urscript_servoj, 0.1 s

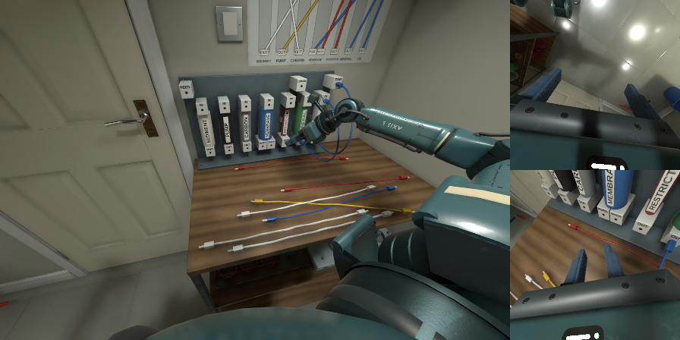R joints 112 95 -109 102 -77 47 -18, 489 -468 162, 70 26 -67, 35 -94 -1, 30. L joints 149 89 -123 125 -74 110 -142, 301 378 210, 0 0 -100, 1 100 0, 110. Torso joints 319. Base. Head -34 38. Camera 101 -48 460, 65 -44 -61, -56 -83 0
servoj([1.9572, 1.6601, -1.9045, 1.7777, -1.3520, 0.8192, -0.3176]) # right
rq_move(185) # right
servoj([2.5927, 1.5543, -2.1389, 2.1817, -1.2837, 1.9249, -2.4732]) # left
rq_move(0) # left
set_torso([0.319])
set_base([0.000, 0.000, 0.0000])
set_head([-0.5915, 0.6621])

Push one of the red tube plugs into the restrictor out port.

servoj([1.8845, 1.5151, -1.9686, 1.6629, -1.1307, 0.7237, -0.5743]) # right
